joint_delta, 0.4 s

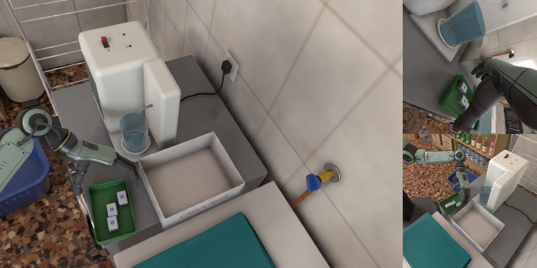R joints 6 20 78 -47 -90 32, 579 -220 67, -43 -31 -84, 59 -81 0, 115, tips 19 -20 144, 27 132 145, 5 132 146, -16 134 141. Torso joints 765. Camera 301 -485 917, 54 6 -84, 31 -94 13

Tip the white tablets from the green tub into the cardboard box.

R500499436499548552500t500500500i500500500m500500500r500499500
